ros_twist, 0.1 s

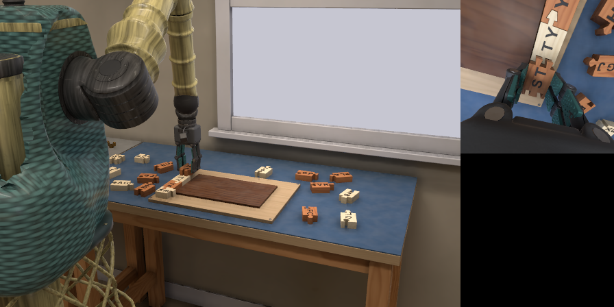R 704 -95 58, 0 0 -100, 9 100 0, 43. Base. Camera -841 -752 678, 90 29 -33, 30 -95 -1

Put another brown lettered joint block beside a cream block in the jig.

twist: {linear: {x: 0.004, y: -0.003, z: -0.006}, angular: {x: 0.00, y: 0.00, z: 0.00}}
gripper: {position: 0.034}
cmd_vel: {linear: {x: 0.000, y: 0.000}, angular: {z: 0.00}}
